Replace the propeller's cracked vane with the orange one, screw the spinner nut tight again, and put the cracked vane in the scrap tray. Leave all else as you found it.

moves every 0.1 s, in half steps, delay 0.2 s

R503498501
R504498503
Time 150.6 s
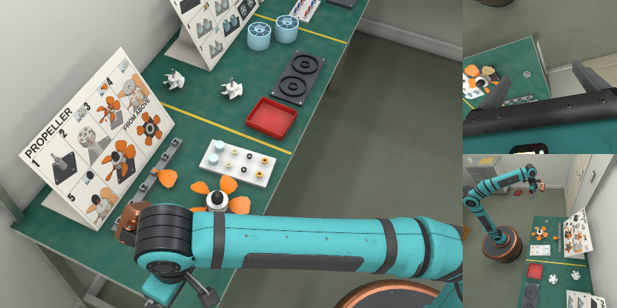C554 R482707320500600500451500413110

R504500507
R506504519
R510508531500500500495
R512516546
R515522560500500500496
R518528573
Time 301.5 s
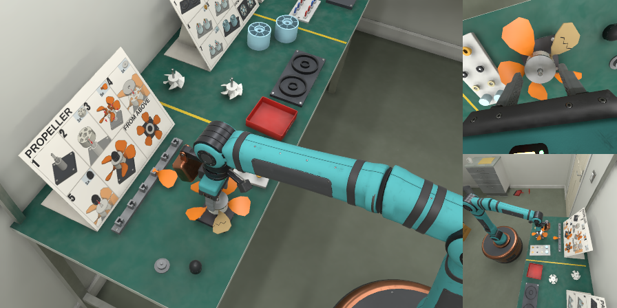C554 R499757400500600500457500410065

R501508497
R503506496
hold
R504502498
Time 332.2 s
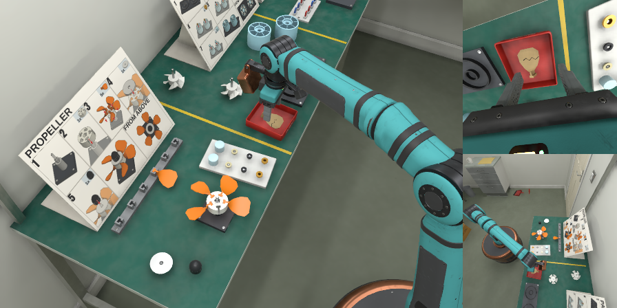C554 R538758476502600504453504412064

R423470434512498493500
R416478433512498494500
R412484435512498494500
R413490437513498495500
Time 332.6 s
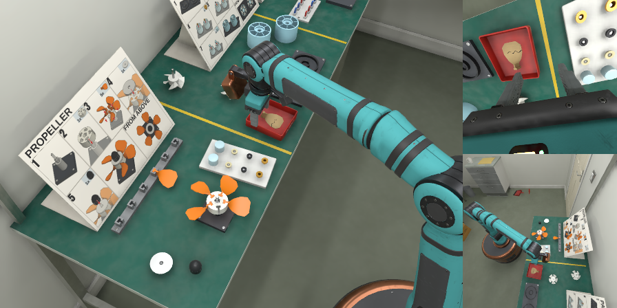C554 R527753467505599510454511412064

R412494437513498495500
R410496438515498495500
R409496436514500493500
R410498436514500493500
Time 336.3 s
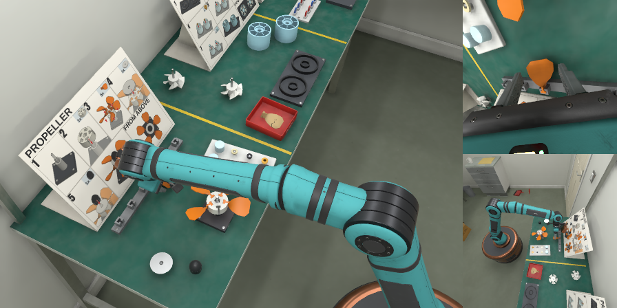C554 R463769423518591538461542418064

R503510505
R503512505
R503512505
R503510505
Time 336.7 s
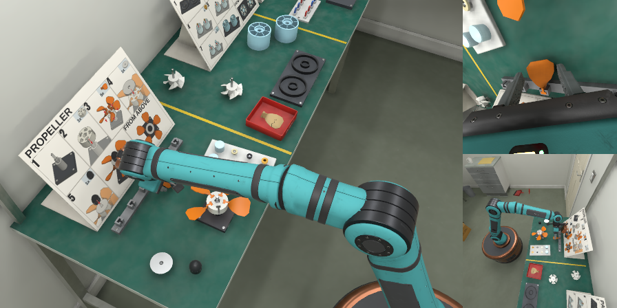C554 R463770424518591538462542418060

R503510505
R503510505
R503508505
R502506504
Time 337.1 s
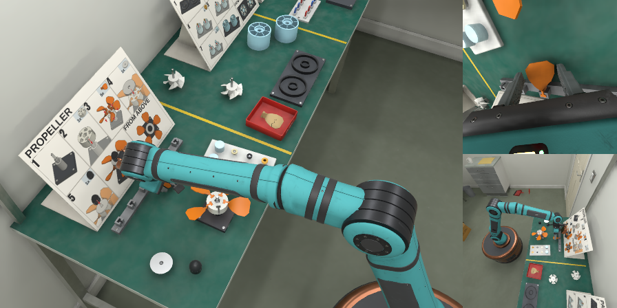C554 R464772425517591538462542418060

R503504501
R503502501
hold
hold
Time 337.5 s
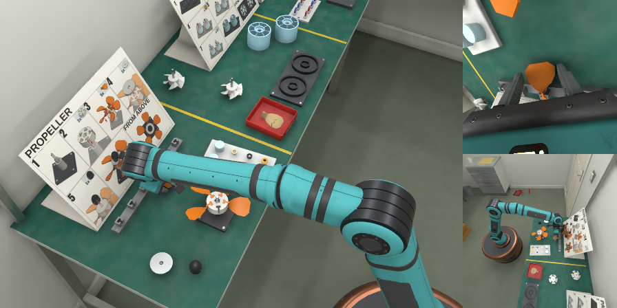C554 R464773425517591538461542418060

hold
R500500500
hold
hold
R502498499500498500460
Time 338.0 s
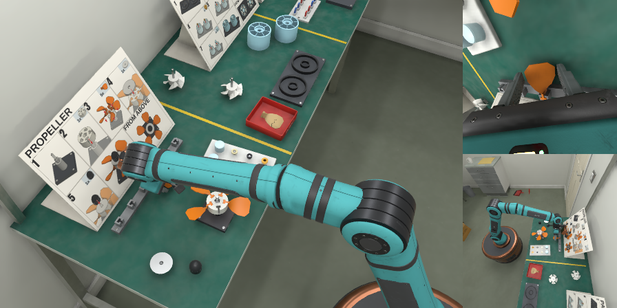C554 R464774425517591538462542418060

R502498499500498500460
R502498499500498500460
R502498499500500500490
R502498499500500500490
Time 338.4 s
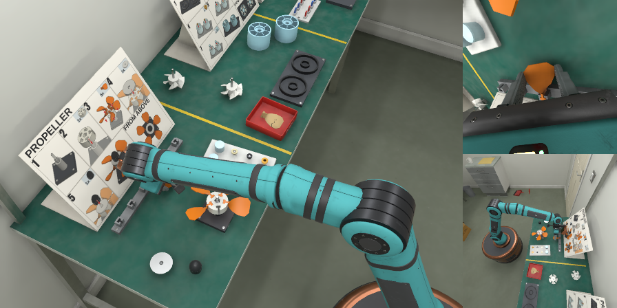C554 R464774425517591538462542417050

R502498499500500500490
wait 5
R502496499
hold
R502494499
R504492498
hold
R504490498
R504488498
R502488499
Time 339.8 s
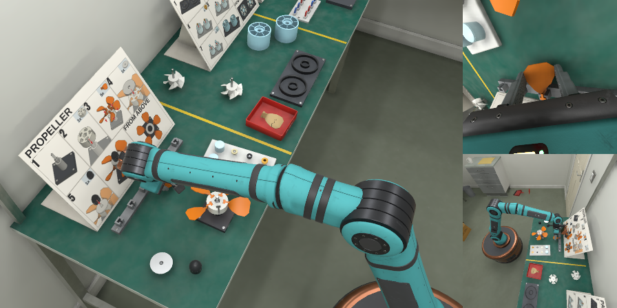C554 R464774425517591538462542417051

R502486499
R502500499
hold
hold
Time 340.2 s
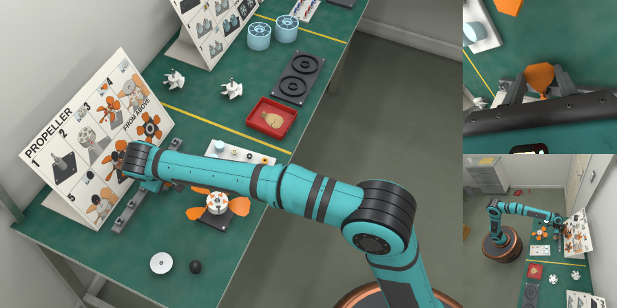C554 R464773425517591538462542417050

hold
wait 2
R503498501501500502500
hold
R501496502502500504500
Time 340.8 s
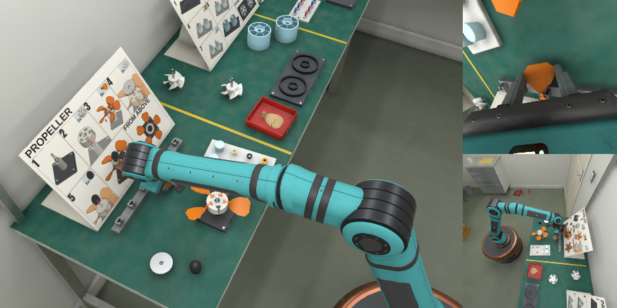C554 R464773425517591538462542417050

hold
R502494499
R502494499
R502492499
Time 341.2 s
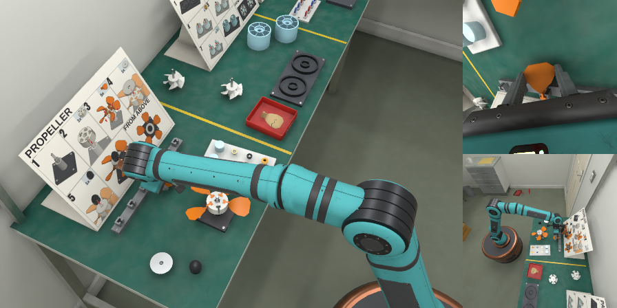C554 R464773425516591538462542417050

R502492499
R502490499
R502490499
R502490499
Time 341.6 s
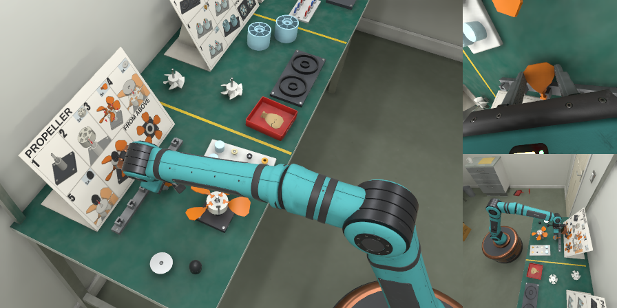C554 R464773425516591539462542418050

hold
R503492501
hold
hold
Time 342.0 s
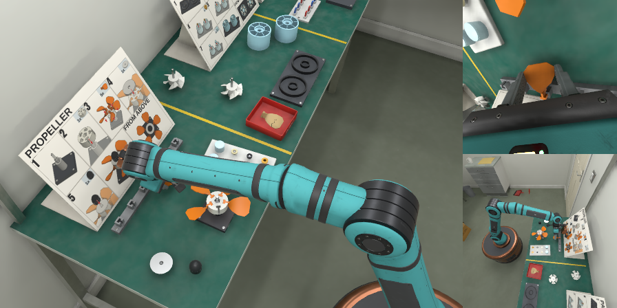C554 R464771425516591539462542418050

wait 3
R500496500
R500494500
R502492499
R502492499
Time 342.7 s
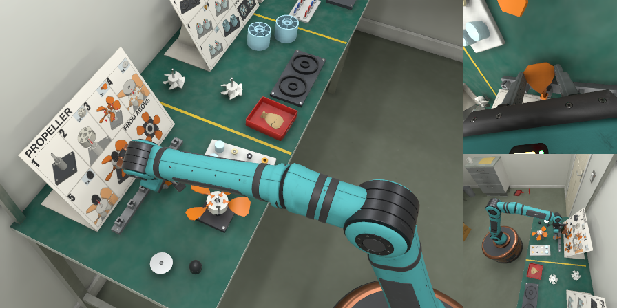C554 R464771425516591539462542417050

R502490499
R502488499
R502486499
R502486499
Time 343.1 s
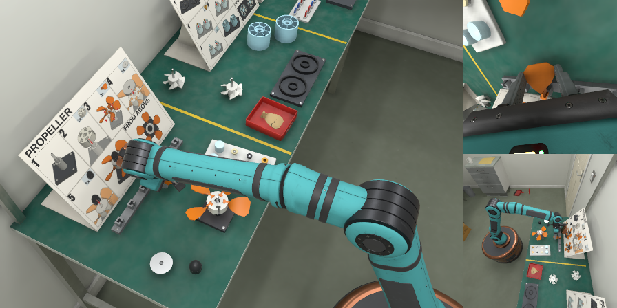C554 R464770425516591539462542418050

R502488499
R502488499
R503488501
R503488501
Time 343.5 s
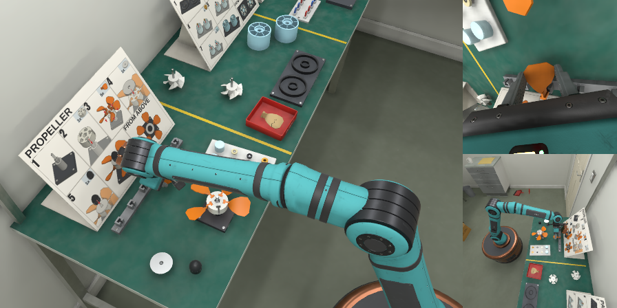C554 R464769425516591539462542418050

hold
hold
hold
R502496499
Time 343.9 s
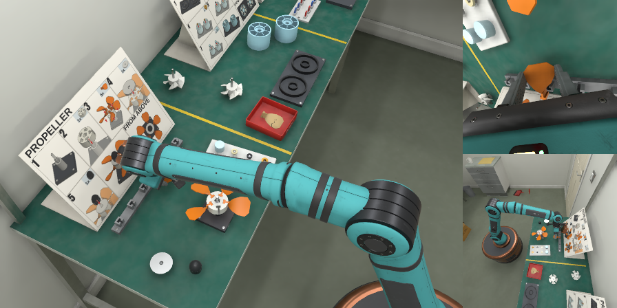C554 R464767426516591539462542418050

R502492499
R502482499
R502474499
R502462499
R503454496
R504444498
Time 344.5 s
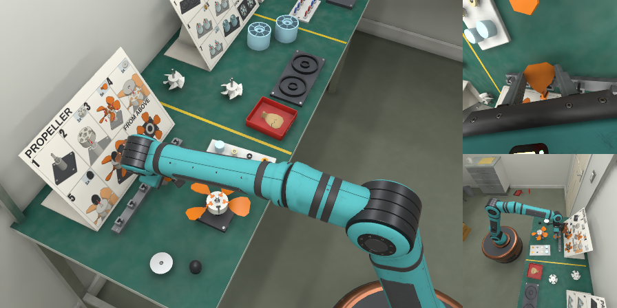C554 R464765425516591539462542418050

R506438495500502500500
R509438491500506500500
R515442480500510500500
R521456466500518500500
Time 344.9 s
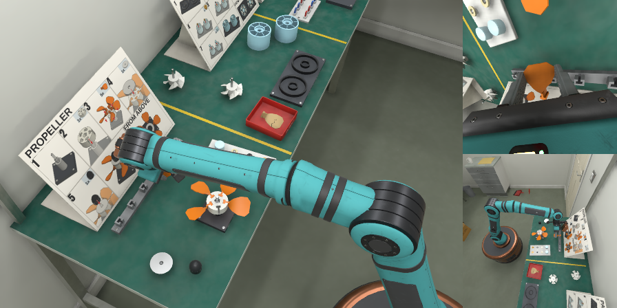C554 R464757425516591539461542418050

R530468452500526500500
R533478442499532498500
R538482437497536499500
R540486435497536499500
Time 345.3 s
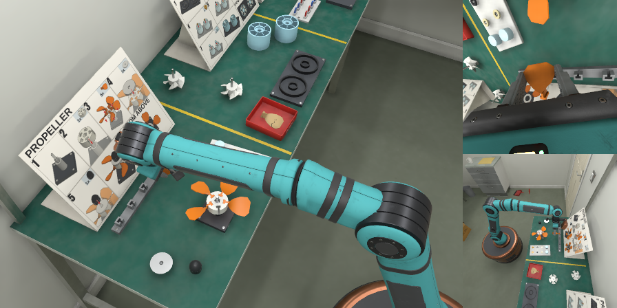C554 R466751421519591537455542421050

R539488434499536498500
R538488435499536498500
R539488435499538498500
R541490435499538499500
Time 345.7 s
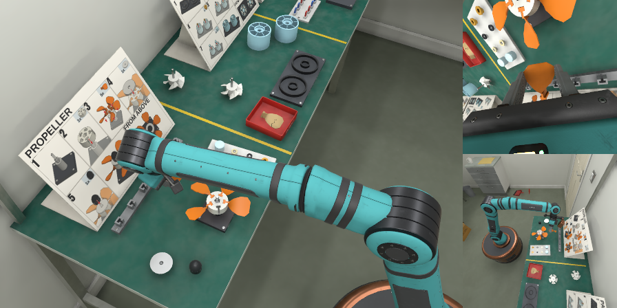C554 R472749411525591532441541430050

R543490436499538499500
R548492439498538499500
R556494445498538499500
R565496451498538499500
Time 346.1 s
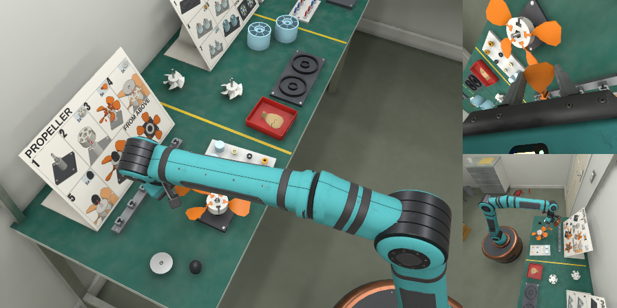C554 R478748401532591526429541443050

R569496452500536500500
R572496451500536500500
R571498453499536502500
R568502456499536502500
